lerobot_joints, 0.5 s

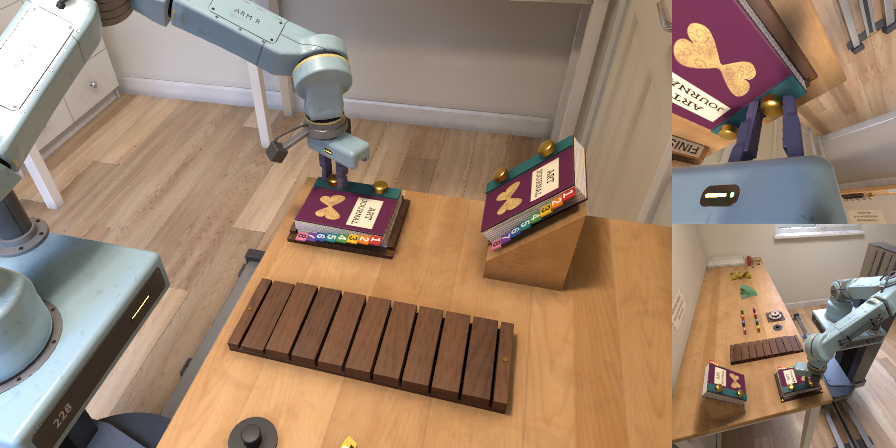R joints -88 61 -61 97 -98 -73 143, 391 431 55, 0 1 -100, -89 45 1, 24. Torso joints 494. Base. Camera 653 -278 611, -26 70 -66, 95 29 -6
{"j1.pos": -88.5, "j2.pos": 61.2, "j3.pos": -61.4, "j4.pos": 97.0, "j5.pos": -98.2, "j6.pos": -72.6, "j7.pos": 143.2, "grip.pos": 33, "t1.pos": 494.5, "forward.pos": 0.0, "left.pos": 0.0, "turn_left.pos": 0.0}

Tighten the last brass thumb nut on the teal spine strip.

{"j1.pos": -88.3, "j2.pos": 61.4, "j3.pos": -61.3, "j4.pos": 96.9, "j5.pos": -98.2, "j6.pos": -72.6, "j7.pos": 143.6, "grip.pos": 54, "t1.pos": 494.4, "forward.pos": 0.0, "left.pos": -0.1, "turn_left.pos": 0.0}
